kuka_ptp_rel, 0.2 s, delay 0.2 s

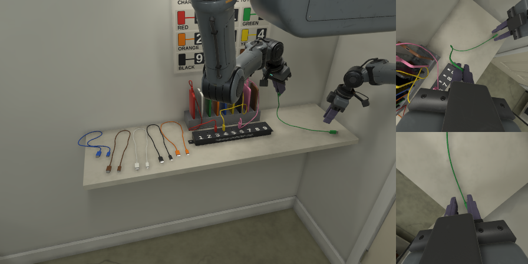R joints -11 20 17 79 -57 -48 -17, 351 -399 858, 19 16 -97, 82 -57 7, 25. L joints 10 -9 -41 80 -25 -63 3, 405 -180 994, 21 -45 -87, -90 -43 0, 6. Torso joints 748. Base. Camera -553 434 1514, 80 -23 -56, -27 -96 1

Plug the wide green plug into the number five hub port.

R: PTP_REL {A1 1.84, A2 1.37, A3 -3.04, A4 -2.30, A5 1.82, A6 -3.28, A7 -0.92}
L: PTP_REL {A1 -0.05, A2 0.02, A3 -0.03, A4 0.04, A5 0.01, A6 -0.01, A7 0.01}
L: GRIP(0.0)
